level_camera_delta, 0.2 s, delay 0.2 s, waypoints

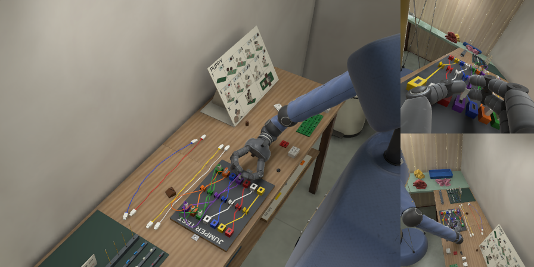R 144 1377 1197, -56 18 -81, -79 -41 46, 4, tips 0 -14 159, 15 13 159, -15 11 161. Base. Camera 1445, -1 69 72, 100 1 0

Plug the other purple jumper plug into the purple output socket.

R502500501497501503496t500502499i500499500m500497499 B500500500
